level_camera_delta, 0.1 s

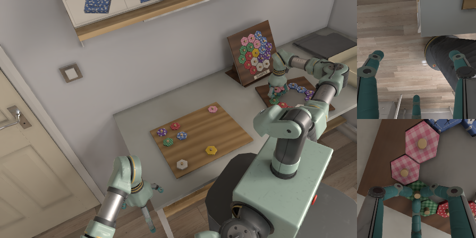R 412 965 1098, 0 100 0, 25 0 -97, 19, tips 0 -18 132, 15 8 133, -15 8 132. L -229 822 411, 0 100 0, 62 0 79, 142, tips 0 82 147, 71 -41 147, -71 -41 147. Base. Camera 1781, -10 70 71, 99 14 0

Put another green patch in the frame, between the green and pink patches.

R501500500500500500505t500499500i503502499m498502500 L500500500500500500500 B500500500
